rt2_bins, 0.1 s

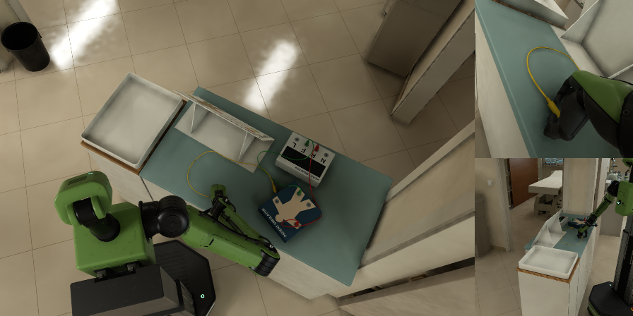R 246 -336 829, -2 -4 -100, 100 -10 -2, 13, tips 17 27 106, 17 66 108, 6 43 74, -10 40 66. Base. Camera -270 -246 2526, 37 -12 -92, -23 -97 3

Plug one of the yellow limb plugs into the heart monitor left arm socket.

0 128 127 128 126 127 128 220 128 128 128 128 128 128 128 128 128 128 128 128 128 128 128
